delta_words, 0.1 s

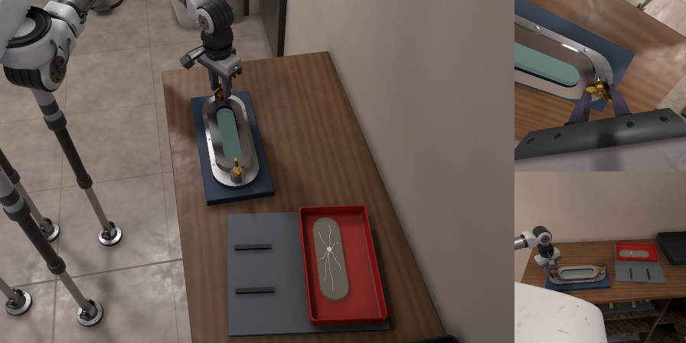R -88 913 946, 0 100 0, -73 0 68, 34. Camera 990, 1 80 60, 100 -1 0

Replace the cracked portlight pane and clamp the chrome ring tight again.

R right 0 cw 1 open 18
